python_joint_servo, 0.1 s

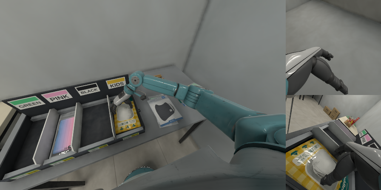R joints 61 23 -64 85 81 -67 -41, 473 -24 69, 0 0 -100, 0 100 0, 88, tips 15 -4 124, 21 98 125, 4 99 125. L joints 140 62 -24 134 69 -115 136, 207 298 752, 83 -50 24, -45 -86 -24, 96, tips 15 12 123, 21 -106 124, 4 -106 125. Torso joints 340. Base. Head -20 48. Camera 131 -27 555, 63 -23 -74, -34 -94 0
right.servo_j([1.068, 0.403, -1.118, 1.485, 1.412, -1.177, -0.713])
right.gripper.move(0.088)
right.move_thumb(0.015, -0.004, 0.124)
right.move_index(0.021, 0.098, 0.125)
right.move_middle(0.004, 0.099, 0.125)
left.servo_j([2.443, 1.084, -0.412, 2.344, 1.202, -2.008, 2.371])
left.gripper.move(0.096)
left.move_thumb(0.015, 0.012, 0.123)
left.move_index(0.021, -0.106, 0.124)
left.move_middle(0.004, -0.106, 0.125)
torso.move(0.340)
base.move(0.000, 0.000, 0.000)
head.move(-0.349, 0.838)

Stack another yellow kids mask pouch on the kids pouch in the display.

right.servo_j([1.092, 0.408, -1.105, 1.511, 1.422, -1.205, -0.684])
right.move_index(0.021, 0.098, 0.126)
right.move_middle(0.004, 0.098, 0.125)
head.move(-0.347, 0.839)
